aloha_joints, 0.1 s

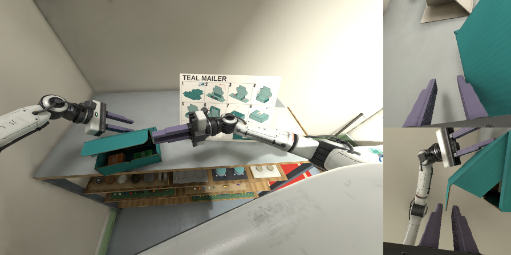R joints 31 48 -51 105 -36 40 4, 425 -7 975, 10 100 0, -10 1 -99, 18. L joints 80 34 -93 63 -58 53 -87, 620 105 869, 16 -63 -76, -96 9 -28, 40. Torso joints 353. Base. Head -20 49. Camera 143 -27 1319, 62 -23 -75, -34 -94 0
[1.389, 0.588, -1.627, 1.094, -1.006, 0.929, -1.521, 0.31, 0.537, 0.832, -0.893, 1.826, -0.623, 0.707, 0.070, 0.14, 0.353, 0.000, 0.000, 0.000, -0.352, 0.850]

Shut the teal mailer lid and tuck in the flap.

[1.384, 0.588, -1.626, 1.094, -1.007, 0.921, -1.524, 0.31, 0.534, 0.833, -0.891, 1.819, -0.616, 0.716, 0.062, 0.14, 0.354, 0.000, 0.000, 0.000, -0.351, 0.850]
